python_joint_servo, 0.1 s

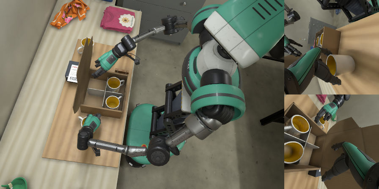R joints 31 33 -47 110 30 -60 -22, 495 -62 228, 46 -21 -86, 41 91 0, 96, tips 15 -13 123, 24 106 124, 7 106 125, -10 40 66, -21 39 59. L joints 33 31 -31 58 88 -80 -139, 502 216 100, 41 -29 -86, 59 81 1, 96, tips 15 8 124, 23 -101 125, 7 -105 125, -10 -41 65, -22 -39 59. Torso joints 430. Base. Camera 394 569 1242, -12 -45 -88, -98 -11 19
right.servo_j([0.533, 0.585, -0.821, 1.918, 0.517, -1.053, -0.388])
right.gripper.move(0.096)
right.move_thumb(0.015, -0.013, 0.123)
right.move_index(0.024, 0.106, 0.124)
right.move_middle(0.007, 0.106, 0.125)
right.move_ring(-0.010, 0.040, 0.066)
right.move_little(-0.021, 0.039, 0.059)
left.servo_j([0.581, 0.549, -0.538, 1.014, 1.544, -1.404, -2.428])
left.gripper.move(0.096)
left.move_thumb(0.015, 0.008, 0.124)
left.move_index(0.023, -0.101, 0.125)
left.move_middle(0.007, -0.105, 0.125)
left.move_ring(-0.010, -0.041, 0.065)
left.move_little(-0.022, -0.039, 0.059)
torso.move(0.430)
base.move(0.000, 0.000, 0.000)

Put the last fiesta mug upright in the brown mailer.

right.servo_j([0.502, 0.671, -0.797, 1.919, 0.596, -0.977, -0.452])
right.move_thumb(0.015, -0.012, 0.122)
right.move_middle(0.006, 0.106, 0.125)
left.servo_j([0.581, 0.549, -0.538, 1.017, 1.544, -1.404, -2.426])
left.gripper.move(0.085)
left.move_thumb(0.015, 0.001, 0.124)
left.move_index(0.023, -0.095, 0.125)
left.move_middle(0.007, -0.100, 0.125)
left.move_ring(-0.010, -0.041, 0.066)
left.move_little(-0.022, -0.039, 0.060)
